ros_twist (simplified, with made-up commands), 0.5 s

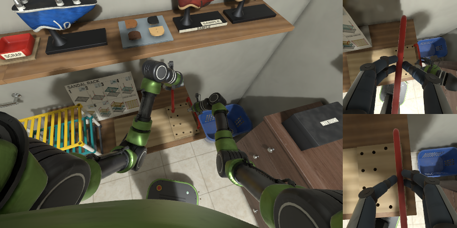R 632 -61 129, 39 17 -91, 41 -91 0, 8, tips 0 -13 144, 12 12 146, -12 12 146. L 594 82 385, 41 7 -91, 17 -99 0, 8, tips 0 12 144, 12 -12 146, -12 -13 146. Base. Camera 94 17 985, 49 7 -87, 15 -99 0

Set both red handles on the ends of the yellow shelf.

right_twist: {linear: {x: 0.032, y: -0.093, z: 0.194}, angular: {x: 0.00, y: 0.01, z: -0.30}}
right_gripper: {position: 0.000}
right_thumb: {thumb_x: 0.000, thumb_y: 0.000, thumb_z: 0.000}
right_index: {index_x: 0.000, index_y: 0.000, index_z: 0.000}
right_middle: {middle_x: 0.000, middle_y: 0.000, middle_z: 0.000}
left_twist: {linear: {x: 0.000, y: 0.000, z: 0.000}, angular: {x: 0.00, y: 0.00, z: 0.00}}
left_gripper: {position: 0.000}
left_thumb: {thumb_x: 0.000, thumb_y: 0.000, thumb_z: 0.000}
left_index: {index_x: 0.000, index_y: 0.000, index_z: 0.000}
left_middle: {middle_x: 0.000, middle_y: 0.000, middle_z: 0.000}
cmd_vel: {linear: {x: 0.000, y: 0.000}, angular: {z: 0.000}}
